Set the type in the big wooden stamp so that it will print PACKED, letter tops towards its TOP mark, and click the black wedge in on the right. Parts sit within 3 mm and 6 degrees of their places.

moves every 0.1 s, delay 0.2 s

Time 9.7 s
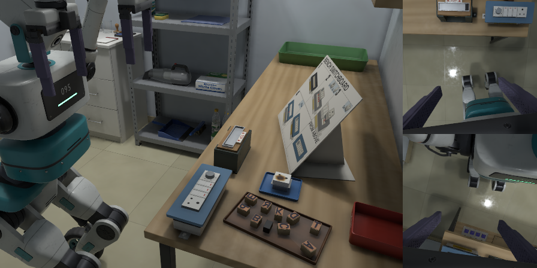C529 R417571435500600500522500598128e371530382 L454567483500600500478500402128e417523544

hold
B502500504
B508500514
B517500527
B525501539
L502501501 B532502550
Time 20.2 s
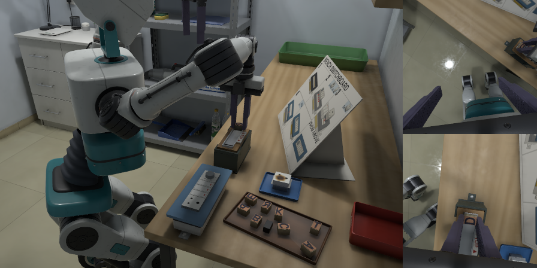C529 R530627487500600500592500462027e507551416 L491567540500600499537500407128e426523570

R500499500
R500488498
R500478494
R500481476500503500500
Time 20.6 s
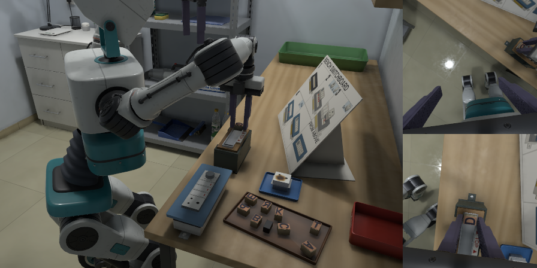C529 R530625487500600500593500462033e506551416 L491567540500600499537500407128e426524570

R501490458500505500503e488509461
R502497448500506500500e486516455
R502499447500507500500e483518456
R501500447499508500500e482521458
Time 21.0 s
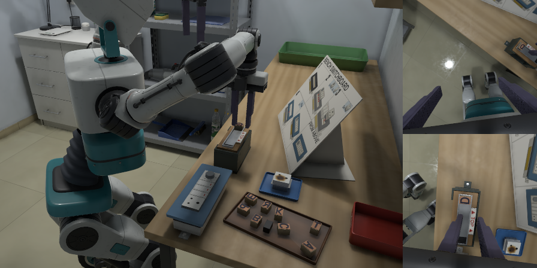C529 R530620471500600501590500456033e500553401 L491567540500600499537499407128e426524570

R501500446499508500500
R502501446499508501500
R502501446499508501500
R502502446499508500500
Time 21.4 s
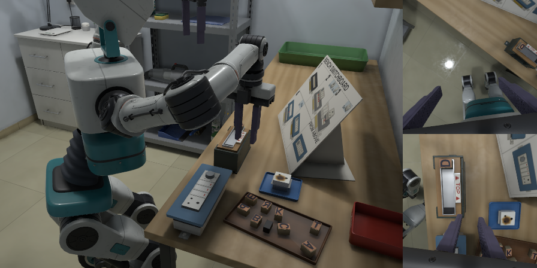C529 R530620447500600501584500446036e491564383 L491567540500600499537499407128e426523570

R501505447498508500500
R501516452498508500500
R501527460499507500500
R501530474499505500500
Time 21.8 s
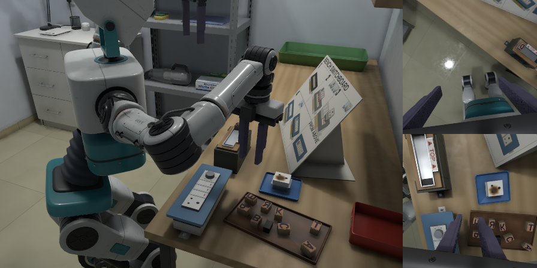C529 R531623425500600501577500436036e483581372 L491567540500600499537499407128e426523570

R501528487498503500500
R500519495
R500510499499501500500
R500504500
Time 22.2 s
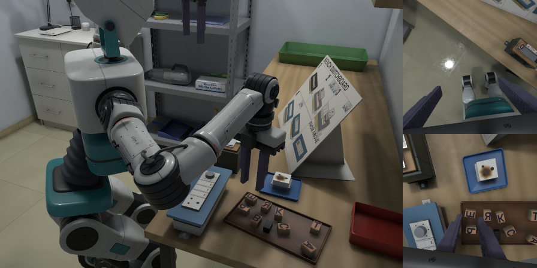C529 R531635417500600500573500432036e480593369 L491567540500600499537499407128e426523570

hold
hold
hold
R500509500
R500517499500499500500
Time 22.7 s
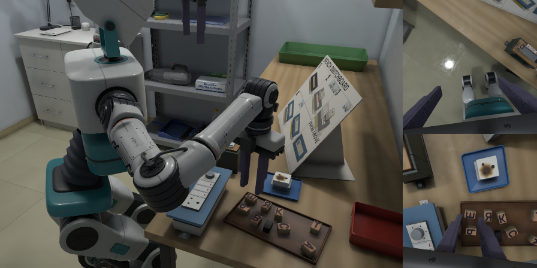C529 R531636417500600500573500432036e479593368 L491567540500600499537500407128e426523570

R500518499
R500515500
R500513500
R500511500
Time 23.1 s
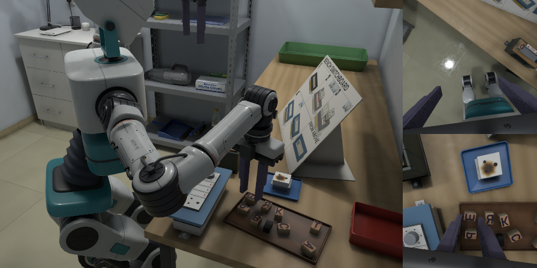C529 R531642417500600500573500432036e478597368 L491567540500600499537500407128e426523570

R500507500
hold
hold
R500500500500500500483
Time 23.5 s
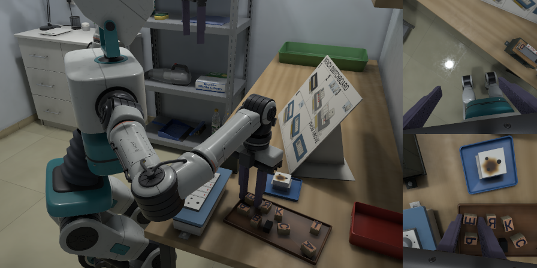C529 R531646417500600500573500432036e478598368 L491567540500600499537500407128e426523570

hold
hold
hold
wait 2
R500497500
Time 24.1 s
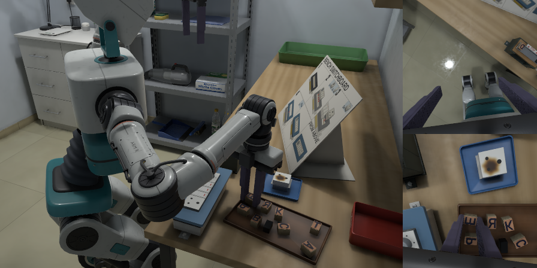C529 R531646417500600500573500432027e478599368 L491567540500600499537500407128e426523570

R500488500
R500476501
R500463503500498500500
R499454508500496501500
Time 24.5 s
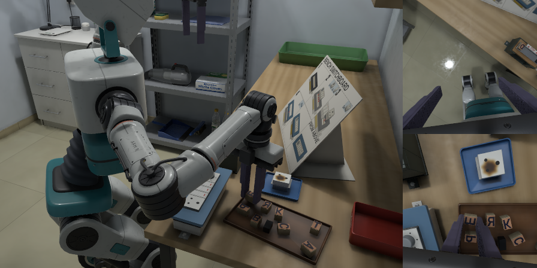C529 R531641417500600500573500432027e479596368 L491567540500600499537500407128e426523570

R498455518500494501500e512463509
R498462530500493500500
R498475541500492500500
R497485547500492500500
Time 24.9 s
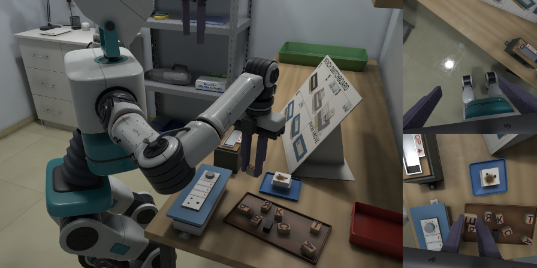C529 R530622425500600500579500439027e484580372 L491567540500600500537500407128e426523570

R497493550501492500500
R497498552502492500500
R497501553502493500500e518474531
R497501552501493500500e519477535
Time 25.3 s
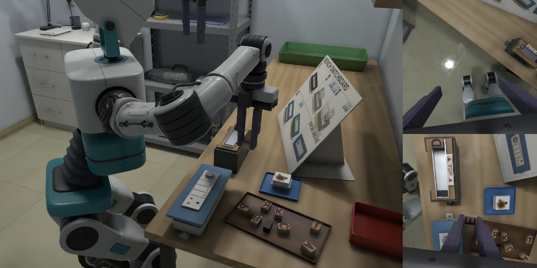C529 R529617447500600499586499449027e491562384 L491567540500600500537500407128e426523570

R498501552501492500500e517478537
R498501551501493500500e516481538
R498502547501495500500
R498505540502496500500
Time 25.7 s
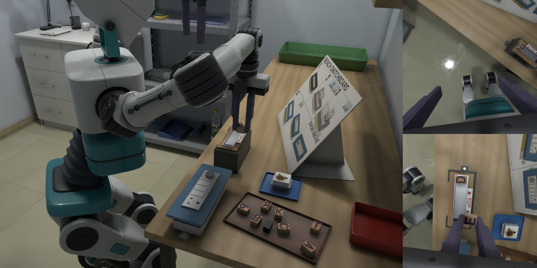C529 R528618470500600499591500459027e500552402 L491567540500600500537500407128e426523570

R499512524
R500518509
R501515502
R501508500
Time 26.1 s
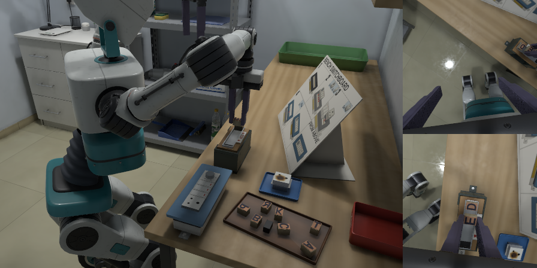C529 R527623482499600500593500462027e503550411 L491567540500600500537500407128e426523570

hold
R500501499
hold
hold
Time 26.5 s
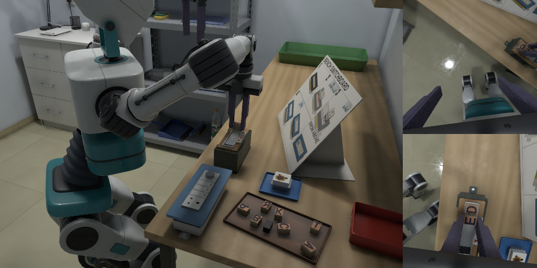C529 R528625482500600500593500462027e504550411 L491567540500600499537500407128e426523570

R500501501
R500503501
R501504501
R501504501
R500504501
R500504501
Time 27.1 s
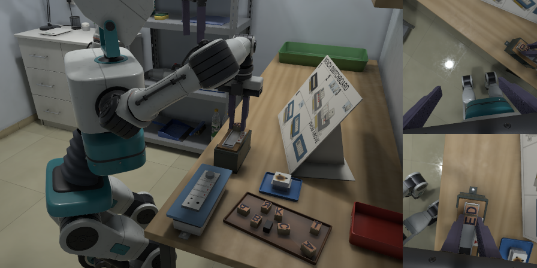C529 R528626482500600500593500462027e504551411 L491567540500600499537500407128e426523570

R501503501
R501502500500500500510
R500501500500500500506
hold
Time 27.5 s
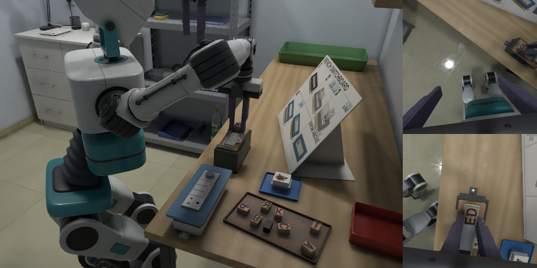C529 R528628482500600500593500462027e505551412 L491567540500600499537500407128e426523570

hold
R500498500
R500488498e498499498
R501478494500502499500e495497495
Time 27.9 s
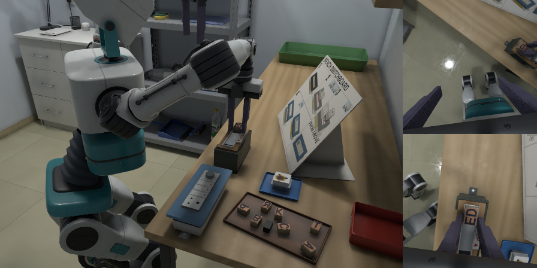C529 R528628482500600500593500462033e505551412 L491567540500600499537500407128e426523570

R506482478500509500500e491500482
R510490460500516500503e488507469
R512496450500522500500e485512463
R512499449499526500500e484514464
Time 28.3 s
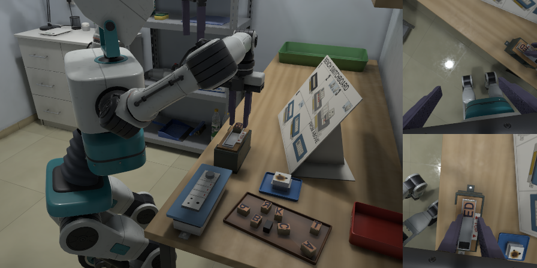C529 R530621475500600500589500454033e501552403 L491567540500600499537499407128e426523570

R513500449499528500500e484516467
R513500448499529500500e484518469
R513500448499529500500e484520472
R513500449499528500500e485521475
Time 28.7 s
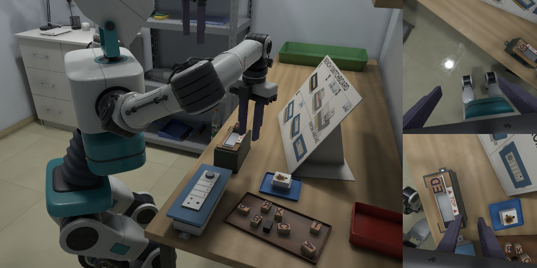C529 R535620453500600501563501423036e493559388 L491567540500600499537499407128e426523570

R513500448499528500500
R513500448499529500500
R513502448499529500500
R513506449498528500500
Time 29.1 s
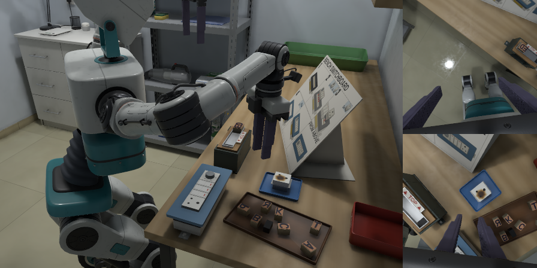C529 R540620430500600501525501403036e486570377 L491567540500600499537499407128e426524570

R512517454498527500500
R510527462499526500500
R507530475499519500500
R503526488499511500500
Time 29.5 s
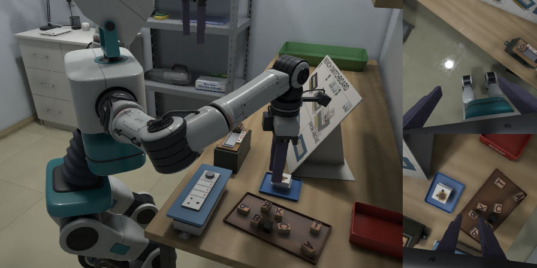C529 R545625409500600501483501402036e482581371 L491567540500600499537499407128e426524570

R501518496498505500500
R500510499499502499500
hold
R501500500500500500500
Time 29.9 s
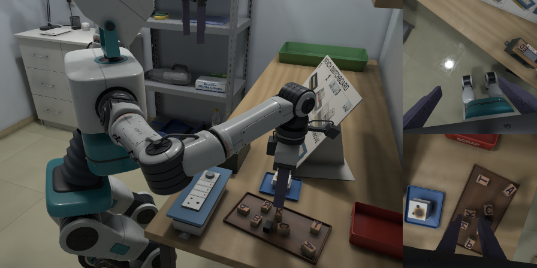C529 R546635404500600500468500405036e482586370 L491567540500600499537499407128e426524570

hold
R500500500
R500502500
R500509501
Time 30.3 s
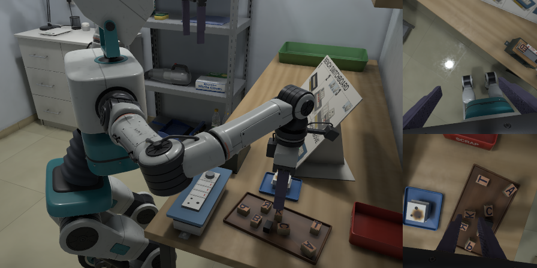C529 R546636404500600500467500406036e482586370 L491567540500600499537500407128e426524570

R500516501
R500518500
R500515500
R500513500
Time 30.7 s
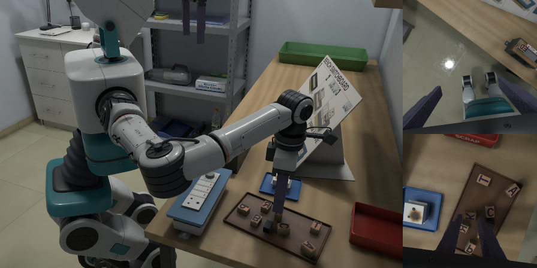C529 R546641404500600500467500406036e481588370 L491567540500600499537500407128e426524570

R500512501500500500483
R500507500
hold
hold
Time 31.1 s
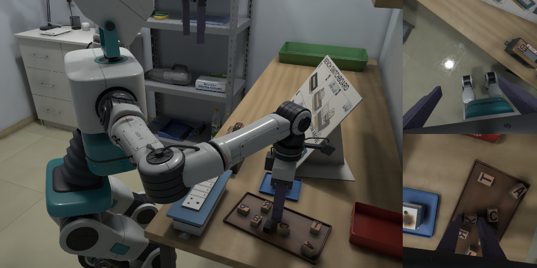C529 R546646405500600500467500406036e481590369 L491567540500600499537500407128e426524570

hold
hold
R500498500
R500488500
R500476501500499500500
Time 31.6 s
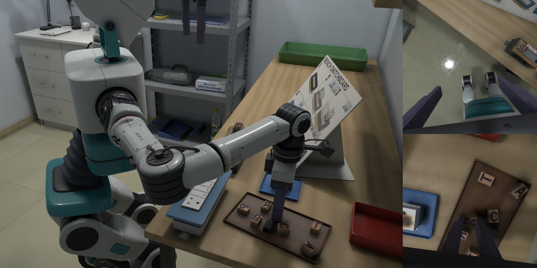C529 R546646404500600500467500406027e481590369 L491567540500600499537500407128e426524570

R499463503500493500500
R498454507500486500500e505477506
R495455518500479500500e506474508
R491462528500474501500e507470511
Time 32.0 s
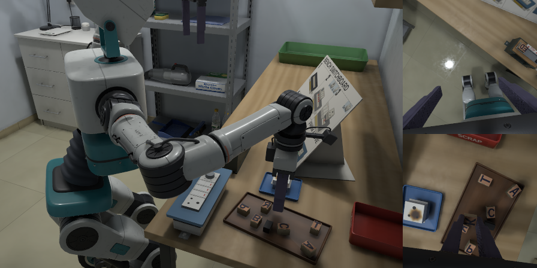C529 R546633405500600500475500403027e482583371 L491567540500600500537500407128e426524570

R488473538500472501500e507472512
R486485546500472500500
R486494549500472500500
R485498550501471501500
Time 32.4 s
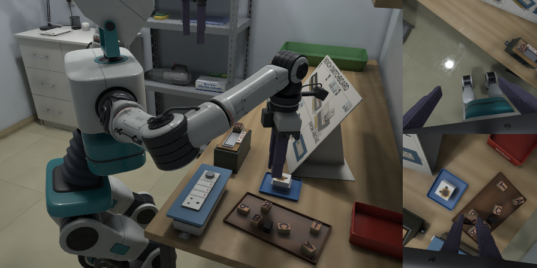C529 R542619419500600499514499401027e485570376 L491567540500600500537500407128e426523570

R485500550501471501500
R486500550501472500500e513482520
R486501550502472500500
R485501550502472500500
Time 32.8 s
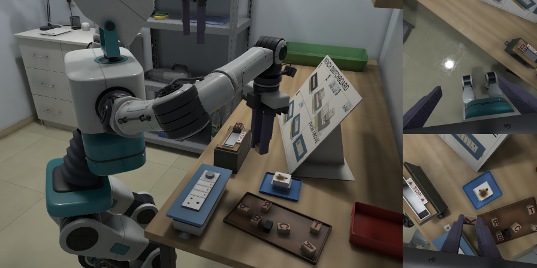C529 R536617441500600498555499417027e491560385 L491567540500600500537500407128e426523570

R485500550501472500500
R486500550501474500500
R488503545501481501500e514490530
R490506538501488501500
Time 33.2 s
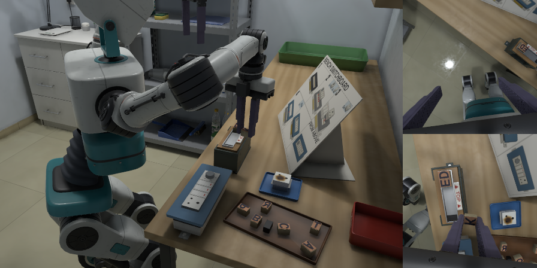C529 R529617464500600499585499448027e497551399 L491567540500600500537500407128e426523570

R494512523502494500500
R498517509
R500515501
R501508500
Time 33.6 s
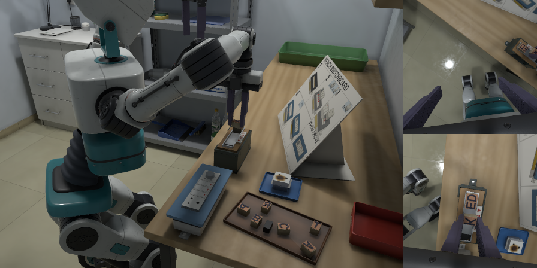C529 R525621477500600499593500463027e501550407 L491567540500600499537500407128e426524570

R500503500
hold
hold
hold
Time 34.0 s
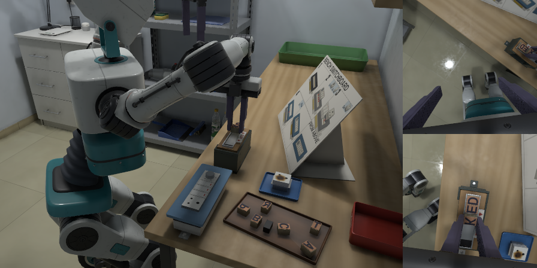C529 R526625477500600500593500462027e501551406 L491567540500600499537500407128e426524570

R501501501
R501502502
R500504501
R500504500
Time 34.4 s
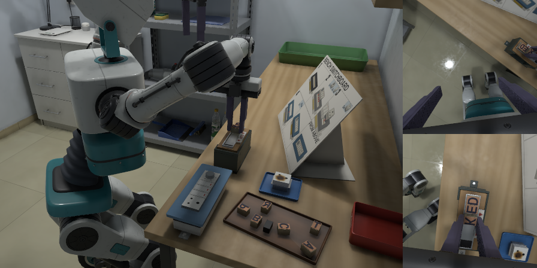C529 R526625478500600500593500462027e502551407 L491567540500600499537500407128e426524570

R501504501
R501504502
R500503501
R500502500500500500510
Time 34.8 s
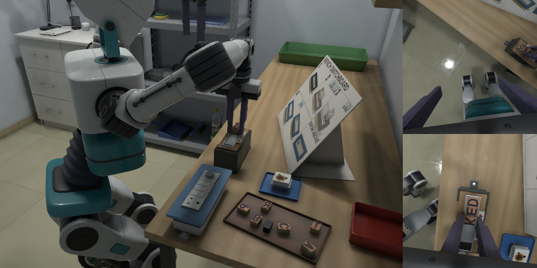C529 R526627478500600500593500462027e502551407 L491567540500600499537500407128e426524570

R500501500500500500506
hold
hold
R500498500
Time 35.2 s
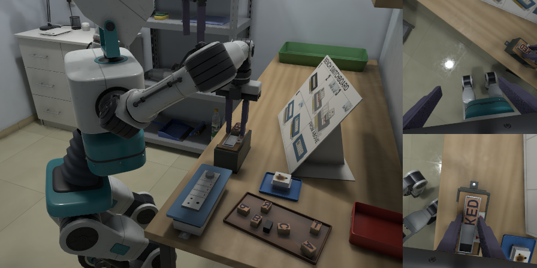C529 R526628478500600500593500462034e502551407 L491567540500600499537500407128e426524570

R500488499
R501479495500502500500
R506482479500512500500e491502483
R510490462500523500497e488509470
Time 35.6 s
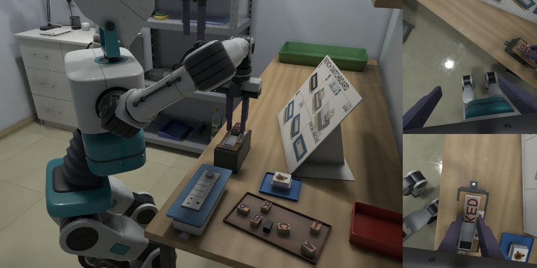C529 R526623477500600500592500461033e501550407 L491567540500600499537500407128e426524570

R511497456500531500500e486511468
R510499458499535500500
R510500460499536500500
R510500461499537500500
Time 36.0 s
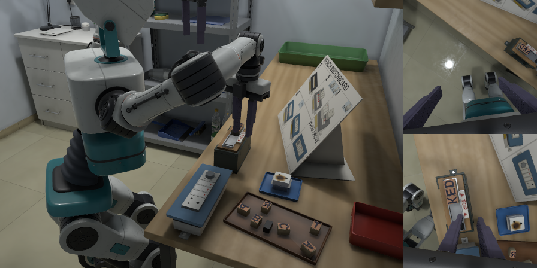C529 R530620460500600501567501425030e495554393 L491567540500600499537499407128e426523570

R510500461499537500500
R511500461499536500500e489515481
R510500460499536500500e490517482
R510500460499536500500e490516484
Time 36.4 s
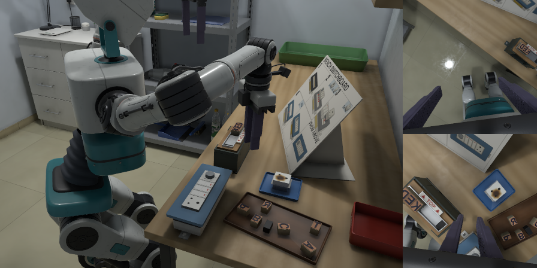C529 R535620442500600501516501401030e488561383 L491567540500600499537499407128e426523570

R510500461499536500500e491516486
R510500461499536500500e492516488
R510500460499537500500e492516489
R510500460499537500500e493515490
